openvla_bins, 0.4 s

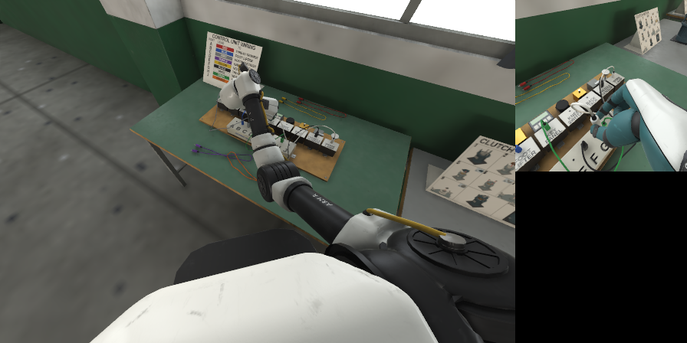R 49 -258 734, 10 -3 99, 99 8 -10, 2, tips 15 35 125, 16 59 126, 7 45 63, -10 43 57, -22 42 52. Base. Head -12 57. Camera 736, 0 -53 -85

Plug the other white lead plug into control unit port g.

147 170 171 160 124 142 0 128 128 128 128 128 128 128 128 128 128 128 128 128 128 128 128 128 128 128 128
